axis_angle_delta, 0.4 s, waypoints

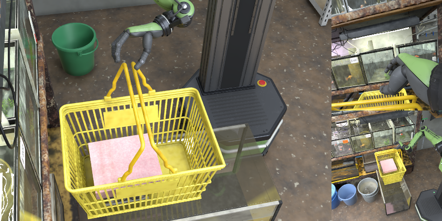R 423 -566 970, 66 -47 -59, -30 -88 37, 43, tips 15 18 124, 21 76 125, 4 76 126, -13 76 122. Camera 1329 -681 1799, -64 16 -75, 21 98 3

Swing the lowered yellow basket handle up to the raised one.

position: -1.8 -0.8 2.3; rotation: -0.68 0.55 -0.49 9.4; gripper: 9.6; thumb: 0.1 -3.0 -0.2; index: 0.0 2.7 0.0; middle: 0.0 3.0 -0.1; ring: 0.0 2.8 0.0
